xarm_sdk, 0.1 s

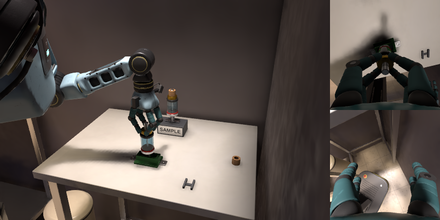R 280 -193 817, 49 38 -78, 46 -88 -14, 112, tips 19 -66 131, 19 66 131, -19 66 131, -19 -66 131. L 363 185 985, 0 0 -100, 53 -85 0, 12, tips 19 14 129, 19 -14 129, -19 -14 129, -19 15 129. Base. Camera 139 -546 1401, 34 84 -42, 93 -38 -2
right.set_servo_cartesian([280.4, -193.1, 817.5, -169.9, -37.6, 21.5])
right.set_gripper_position(850)
right.move_thumb(18.6, -65.8, 131.2)
right.move_index(18.6, 65.7, 131.2)
right.move_middle(-18.6, 65.7, 131.2)
right.move_ring(-18.6, -65.7, 131.2)
left.set_servo_cartesian([362.9, 184.6, 985.4, 179.8, 0.0, 31.8])
left.set_gripper_position(89)
left.move_thumb(19.3, 13.9, 128.8)
left.move_index(18.6, -13.9, 129.0)
left.move_middle(-18.6, -13.7, 129.1)
left.move_ring(-18.6, 15.3, 129.3)
base.move(0.0, 0.0, 0.0)

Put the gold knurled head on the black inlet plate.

right.set_servo_cartesian([280.5, -192.8, 817.6, -169.9, -37.6, 21.5])
left.set_servo_cartesian([362.7, 185.3, 984.1, 179.8, 0.1, 19.8])
left.set_gripper_position(0)
left.move_thumb(18.4, 0.7, 123.4)
left.move_index(20.6, 10.1, 116.0)
left.move_middle(-16.6, 10.2, 116.1)
left.move_ring(-17.1, -11.7, 114.3)
base.move(0.0, -0.1, 0.0)
